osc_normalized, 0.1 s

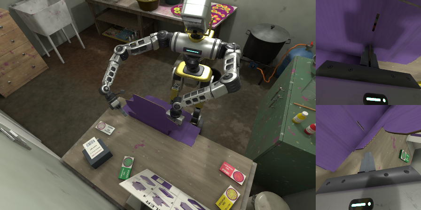R 542 -302 70, 18 66 -73, 53 56 64, 0. L 511 17 35, 29 -4 -96, 14 99 0, 2. Base. Camera 994 172 969, -54 -27 -80, -39 92 -5

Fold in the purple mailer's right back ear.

[-0.075, 0.023, -0.009, -0.037, -0.047, -0.014, 0.99, 0.000, 0.000, 0.000, 0.000, 0.000, 0.000, 1.00, 0.000, 0.000, 0.000]
